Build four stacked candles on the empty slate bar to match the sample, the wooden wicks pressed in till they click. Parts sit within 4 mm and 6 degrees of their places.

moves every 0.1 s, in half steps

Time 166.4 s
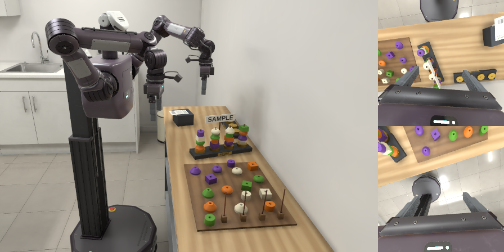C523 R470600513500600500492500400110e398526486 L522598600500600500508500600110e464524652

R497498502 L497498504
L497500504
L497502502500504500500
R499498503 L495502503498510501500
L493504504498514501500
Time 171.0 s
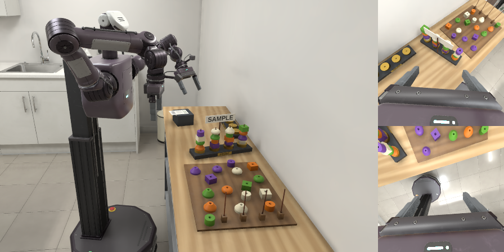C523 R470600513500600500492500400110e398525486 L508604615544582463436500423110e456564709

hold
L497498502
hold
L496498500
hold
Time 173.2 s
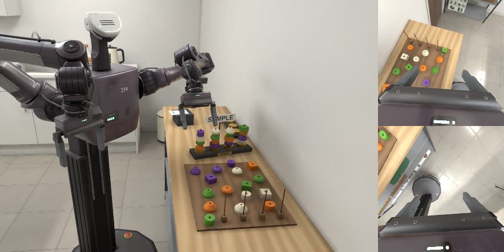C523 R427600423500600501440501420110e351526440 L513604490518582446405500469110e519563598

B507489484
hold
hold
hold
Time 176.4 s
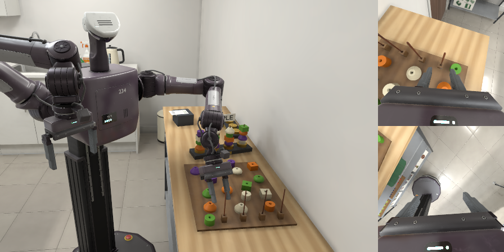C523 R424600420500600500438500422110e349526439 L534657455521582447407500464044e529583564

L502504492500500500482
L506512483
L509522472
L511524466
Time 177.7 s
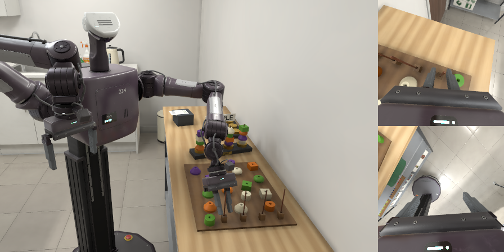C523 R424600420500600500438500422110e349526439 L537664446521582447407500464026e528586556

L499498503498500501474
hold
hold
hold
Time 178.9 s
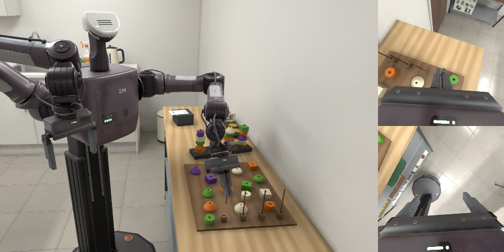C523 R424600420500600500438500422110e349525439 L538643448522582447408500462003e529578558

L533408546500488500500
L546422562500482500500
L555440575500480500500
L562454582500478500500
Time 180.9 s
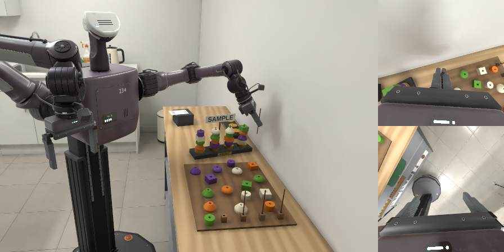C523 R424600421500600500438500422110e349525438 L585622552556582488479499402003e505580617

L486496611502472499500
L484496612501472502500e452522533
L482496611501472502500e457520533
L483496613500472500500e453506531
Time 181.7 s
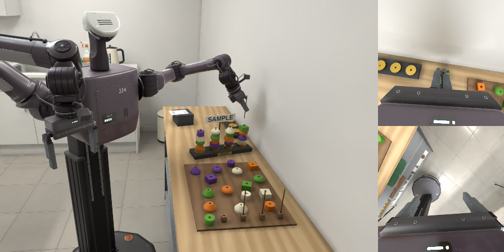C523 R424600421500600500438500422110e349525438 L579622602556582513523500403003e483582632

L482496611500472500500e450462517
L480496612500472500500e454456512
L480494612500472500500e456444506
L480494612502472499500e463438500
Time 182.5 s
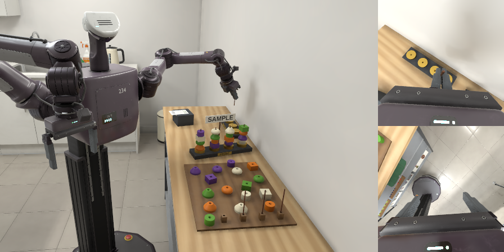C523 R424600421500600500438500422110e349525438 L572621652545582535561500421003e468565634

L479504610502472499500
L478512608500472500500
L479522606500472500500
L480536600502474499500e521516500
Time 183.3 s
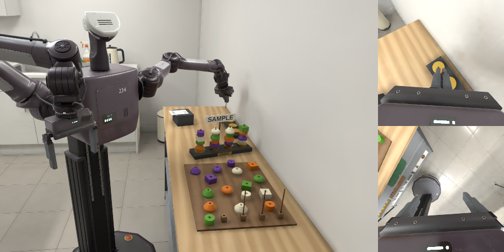C523 R424600421500600500438500422110e349525438 L566642692530582548584500446003e476569633

L494576515502496499500
L497548502
L498526497
L496512497
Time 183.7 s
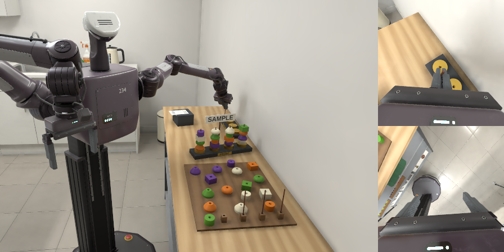C523 R424600421500600500438500422110e349525438 L566652693530582549585500447003e478572633

L497504499
L497500499
hold
hold
L497498499
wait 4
L496498497
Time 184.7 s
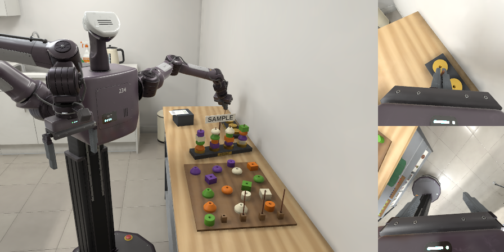C523 R424600421500600500438500422110e349525438 L566653693530582549585500447003e478572633

hold
L496496497
hold
hold
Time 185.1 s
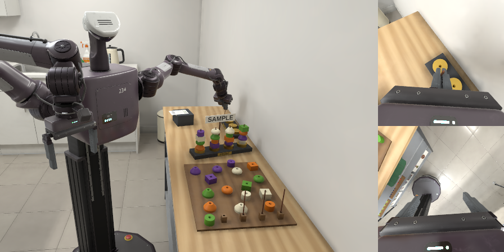C523 R424600421500600500438500422110e349525438 L566652692530582549585500447003e478572633

L506498515
L514500529
L517506534
L515514531
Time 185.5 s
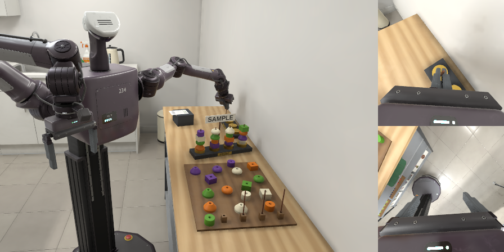C523 R424600421500600500438500422110e349525438 L569654698530582549585500447003e484574631

L508518518
L501520506
L496522500
L496524497
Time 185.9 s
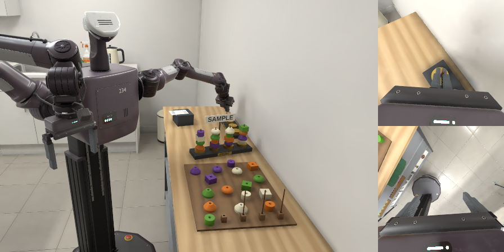C523 R424600421500600500438500422110e349525438 L570659700530582549585500447003e488577629

L496524497
L498524497e511516496
L498524497
L499522498
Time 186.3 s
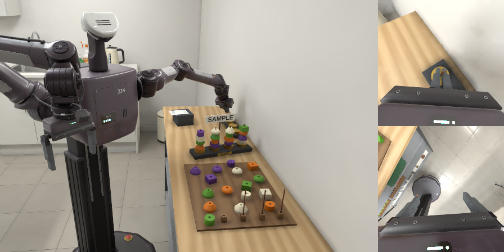C523 R423600420500600500438500422110e349525438 L570660700531581550585500448003e489579629

hold
hold
L499510498
L499504498
L497498499
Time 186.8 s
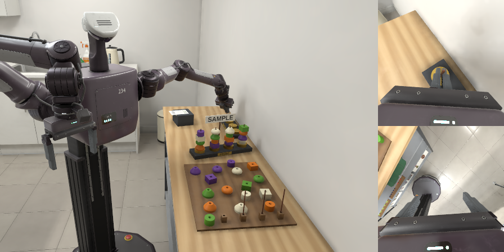C523 R424600420500600500438500422110e349525438 L570661700530582549585500447003e489579629

L497494499
L496492497
hold
hold
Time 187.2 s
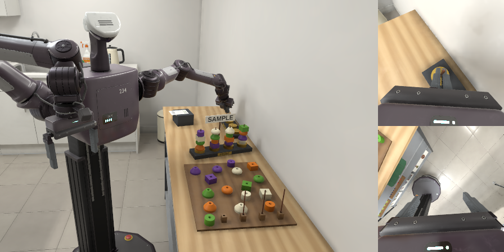C523 R424600421500600500438500422110e349526438 L570661700530582549585500447003e488578629

L496492497499498498540
L496492497499498498540
L496492497500500500540
L496492497500500500540
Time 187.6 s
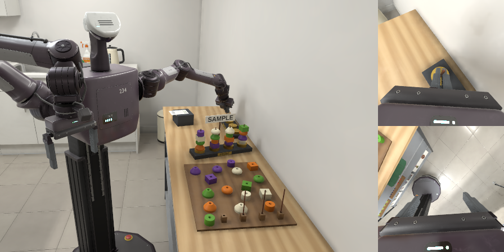C523 R424600421500600500438500422110e349526438 L570661700530582549585500448003e488578629

L496492497500500500540
L495496498500500500540
L496500500500500500535
hold
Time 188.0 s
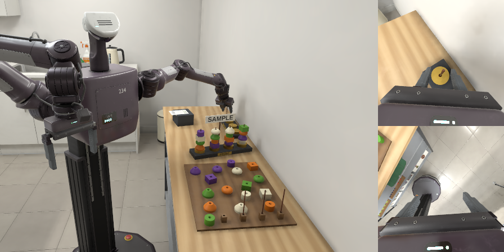C523 R424600420500600500438500422110e349526438 L570660700530582549585500448056e488578629

hold
hold
L496494497
L495478496
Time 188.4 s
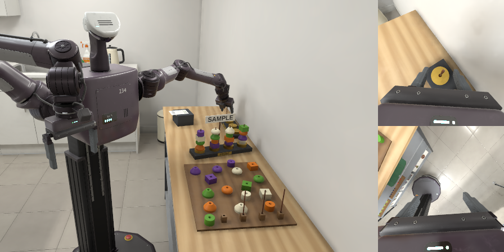C523 R424600421500600500438500422110e349525438 L570660700530582549585500448062e488578629

L493460492
L489432484500502500500
L486408476500504500500
L484396468500506500500e450466512
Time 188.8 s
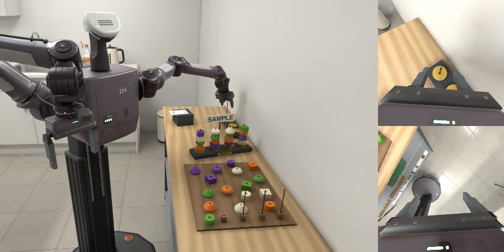C523 R424600421500600500438500422110e349526438 L568646696530582549584500447062e481572632

L485400456500510500500e451470511
L484406447499514498500e450470509
L484414438500516500500e453470506
L483422425500522500500e453476506
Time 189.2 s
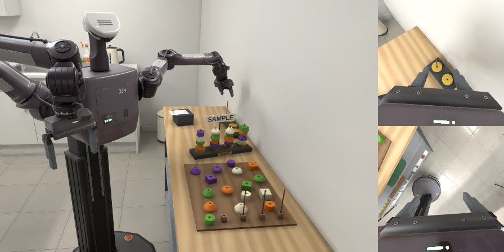C523 R424600421500600500438500422110e349525438 L565625685535582546579500439062e469565634

L485432415498526501500
L482444407498530501500
L483454400498532501500
L484466392497534499500
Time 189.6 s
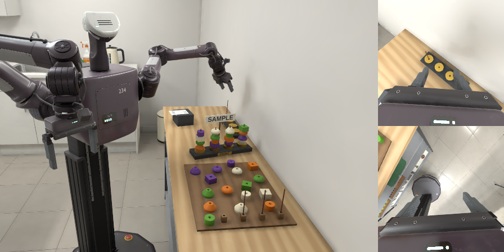C523 R424600421500600500438500422110e349525438 L562612665544582537564501423062e458561635

L484476390497536499500e461510504
L483486391500538500500
L483492391498538501500
L483498388498538501500
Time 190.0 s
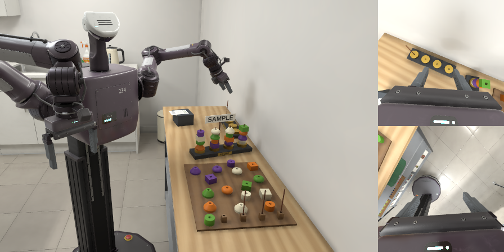C523 R424600421500600500438500422110e350525438 L558609642553582524540501409062e450563635

L482502386498538501500
L482506386498538501500
L482510389498538501500e496522505
L482516389497538499500
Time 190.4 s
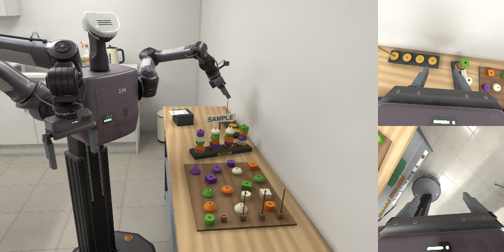C523 R424600420500600500438500422110e350525438 L555610617557582508513501401062e447566636

L482522389497538499500
L480526390498538501500
L478528391500538500500
L479530393500538500500
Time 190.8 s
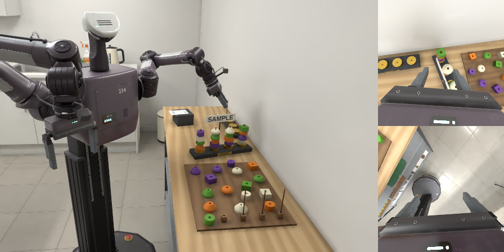C523 R424600420500600500438500422110e349525438 L551616593557582492484501401062e449569636

L480534394498536501500e530514504
L481534396498536501500e537514505
L481534396500536500500e545508502
L478534395500536500500e553508500
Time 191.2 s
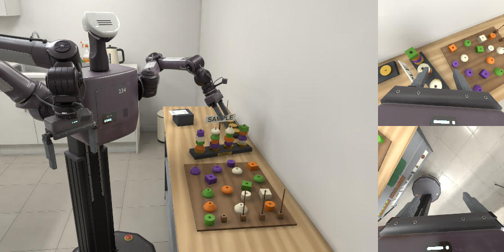C523 R424600420500600500438500422110e349525438 L547624570552582476458501409062e457571637

L476536395498536501500
L478534395497536499500
L479534397499536498500
L478534398500536500500
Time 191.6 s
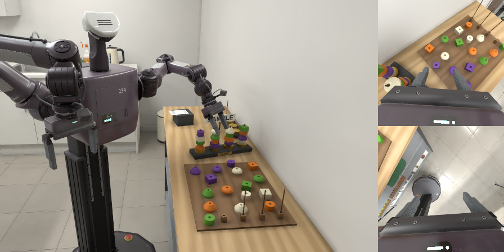C523 R424600420500600500438500422110e349525438 L543632546544582463435500424062e472572635

L478534398500536500500
L478536398500536500500
L478536398500536500500
L475534397500536500500
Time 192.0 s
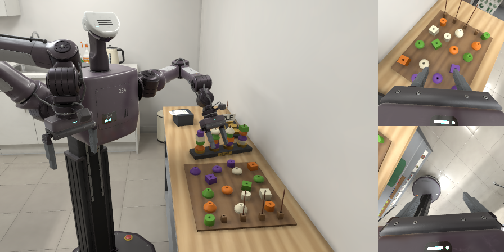C523 R424600420500600500438500422110e349525438 L538640524531582453416500445062e493576627

L476534399500534500500
L476534399497534499500
L476534399497536499500
L476534399500536500500e569540418
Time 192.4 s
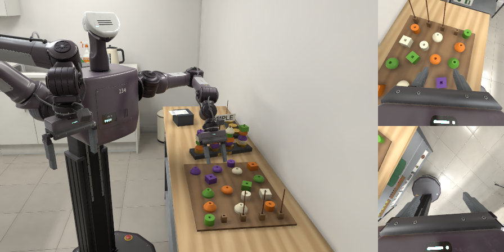C523 R424600420500600500438500422110e349525438 L533648501517582445405500470062e510585612

L477534401500536500500e561536413
L477532401499536498500e552534409
L475532402499534498500e544534407
L478532407500534500500
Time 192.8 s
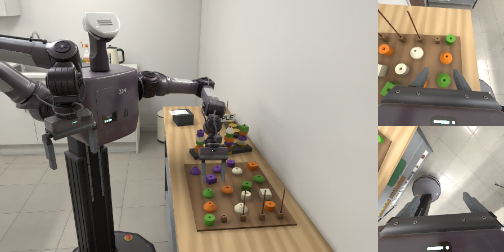C523 R424600420500600500438500422110e349526439 L528656478502582443400500497062e522593592

L479530418500530500500
L485520440498522501500
L490510466497512499500
L495504487499506498500
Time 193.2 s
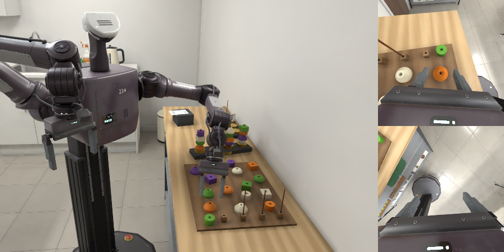C523 R424600420500600500438500422110e349526439 L525661464492582443401500514062e526597578

L496500497
hold
hold
L500500500
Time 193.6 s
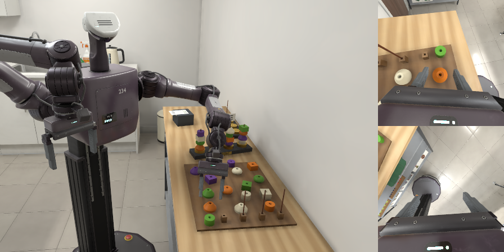C523 R424600420500600500438500422110e349526439 L524661464492582443401500515062e526597577

hold
L499506503
L499518503
L499532503
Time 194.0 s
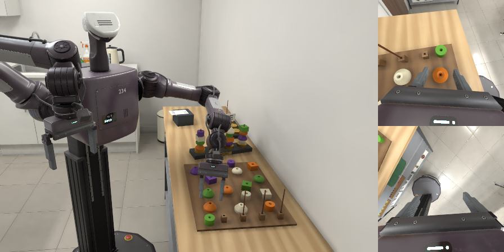C523 R424600420500600500438500422110e349526439 L525664464492582443401500515062e526598577

L498542501
L498540501
L499528503
L497514504
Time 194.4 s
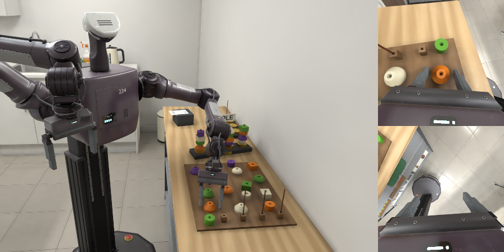C523 R424600420500600500438500422110e349526439 L525672464491582443401500515062e525601577

hold
hold
L500498500
hold
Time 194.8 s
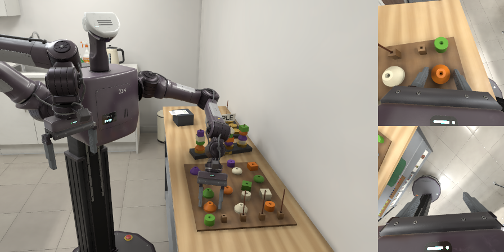C523 R424600420500600500438500422110e349526439 L525673464492582443401500515062e525602577

L498498501500500500460
L499498503500500500460
L499498503500500500460
hold
L498498501500500500460
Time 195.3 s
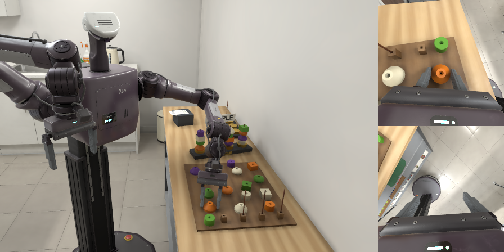C523 R424600420500600500438500422110e349526439 L525673464491582443401500515048e525601577

L498498501500500500490
L500488500500500500490
L501470502500500500490
L502446512500496500500
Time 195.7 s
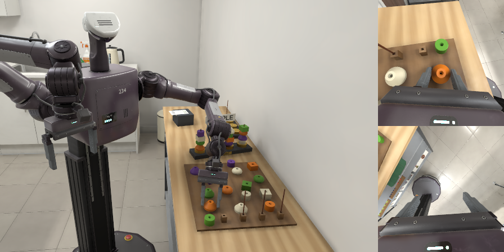C523 R424600420500600500438500422110e349526439 L525670464491582443401500515048e525600577

L507422528500490500500
L515412547500484500500
L522420568500480500500
L527434581500474500500
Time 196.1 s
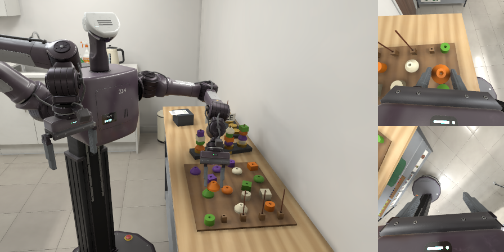C523 R424600420500600500438500422110e349526439 L528652473498582443400500503048e524593587

L529446589500470500500
L532454594500470500500
L532462599500468500500
L533468601501466502500
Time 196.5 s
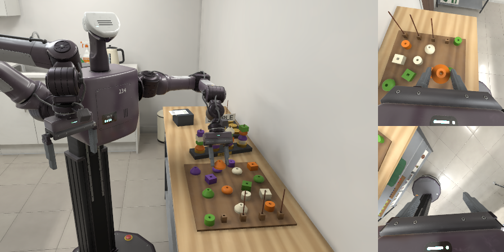C523 R424600420500600500438500422110e349526439 L536642494512582444402500480048e515586606

L534472602501466502500
L534474602500468500500
L532476603500468500500
L534474602500466500500
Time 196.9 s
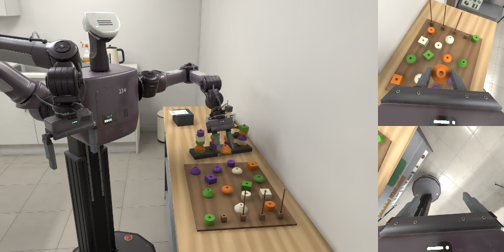C523 R424600420500600500438500422110e349526438 L544636517525582448410500456048e500579622

L534474602500466500500e434484541
L532476603502466499500
L532476603502466499500
L532476603500466500500
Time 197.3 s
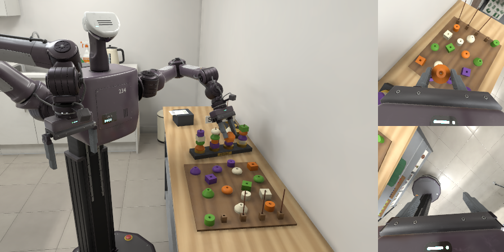C523 R424600421500600500438500422110e349525438 L552631539538582457425500434048e484575631

L532474603500466500500
L532474603500466500500e450494517
L531474604500466500500e457500513
L531476604502466499500e464496509
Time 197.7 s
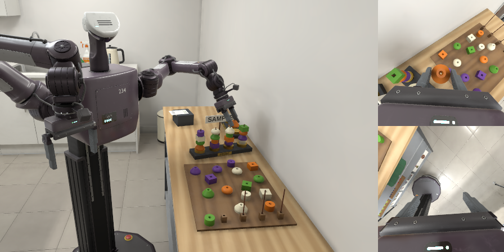C523 R424600420500600500438500422110e349525438 L559626562547582468445499417048e472574635

L530476607502466499500e467494507
L527478606500466500500e472494504
L524480608500464500500e476492502
L519482608502464499500e477496504
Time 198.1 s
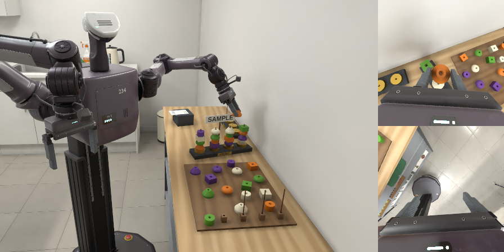C523 R424600421500600500438500422110e349526439 L566621586554582482469499405048e465572636

L516484610502466499500
L511490611502466499500
L507494611500464500500
L503494613500464500500
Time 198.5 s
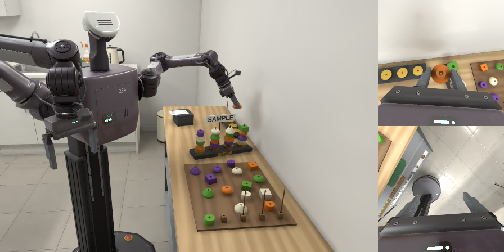C523 R424600421500600500438500422110e349525438 L569619611557582497495500400048e460571637

L499498613502464499500e487498501
L493502611502466499500e487500501
L489504612500466500500e487498501
L486506611500466500500e493494499
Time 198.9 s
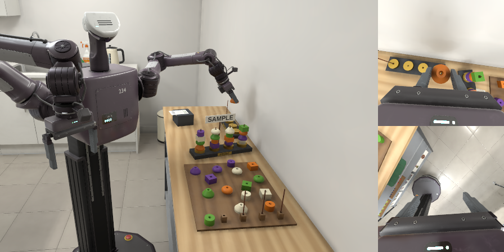C523 R424600421500600500438500422110e349525438 L569620636556582512521500402048e457570637

L483510610502466499500e496498500
L481514609502466499500
L481514609502466499500
L481514609502466499500
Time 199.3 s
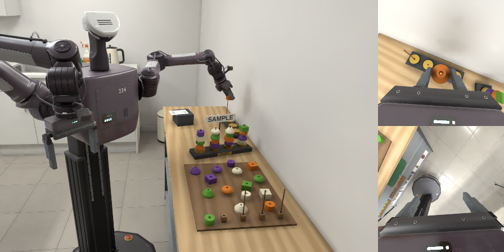C523 R424600421500600500438500422110e349525438 L566623660551582526546500411048e457569637

L480516607500466500500
L480520603500468500500
L481524598502470499500e525510500
L485522575502476499500e522512499
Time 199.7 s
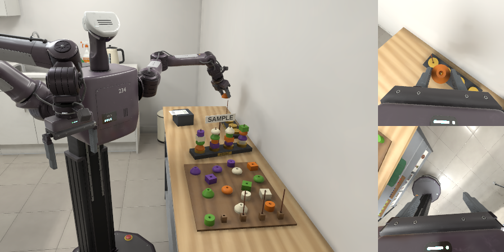C523 R424600421500600500438500422110e349525438 L562628684543582538566500425048e461570636

L490518540502488499500e516508500
L494512517500494500500e506504499
L496504505e504502500
L498502501e502502499
